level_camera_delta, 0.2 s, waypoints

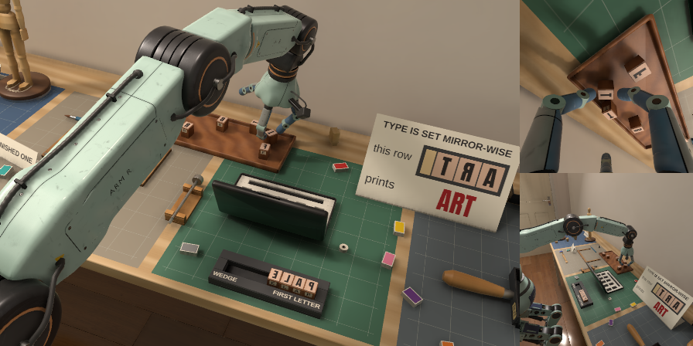R 67 652 938, -10 99 13, -99 -8 -10, 94, tips 0 -26 147, 23 14 146, -98 56 127. Base. Camera 694, 5 64 76, 100 -7 0

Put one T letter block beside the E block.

R501503501500500500501t500500500i501500500m500500500
